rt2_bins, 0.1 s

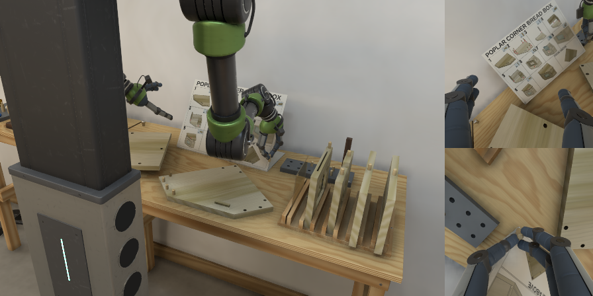R 595 -190 68, 0 -1 -100, -77 64 0, 0, tips 0 -8 145, 12 12 146, -12 4 145. L 501 206 233, 86 -33 -40, -50 -67 -54, 126, tips 0 75 145, 12 -74 147, -12 -74 147. Base. Camera -595 -559 654, 82 39 -42, 44 -90 2

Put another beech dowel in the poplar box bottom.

0 120 147 128 129 128 139 255 128 128 128 128 128 128 128 128 128 128 128 128 128 128 128 0 128 128 128 128 128 128 128 128 128 128 128 128
